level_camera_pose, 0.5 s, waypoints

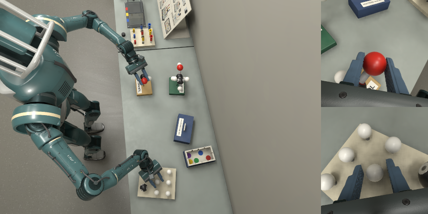R 64 1251 71, 44 71 -55, -78 0 -63, 40. L -23 1125 612, 47 64 -61, -79 0 -61, 35. Base. Camera 1292, 6 93 37, 100 -6 0
R516813268544571445422500437040 L494781403547564439421500439035 B500500500

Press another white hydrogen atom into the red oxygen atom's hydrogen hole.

R516812268544571445422500437024 L494781403547564439421500439000
